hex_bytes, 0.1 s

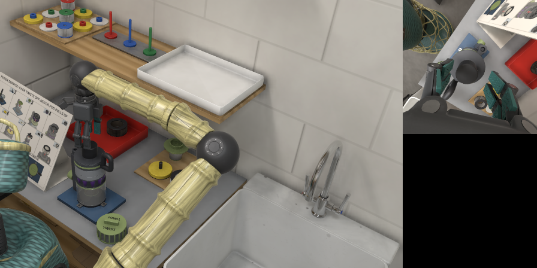R -275 982 1301, 1 100 1, 20 -1 98, 76. Base. Camera 1261, 6 58 81, 100 -10 0

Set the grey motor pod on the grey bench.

80180481A7FC80181F526800800800
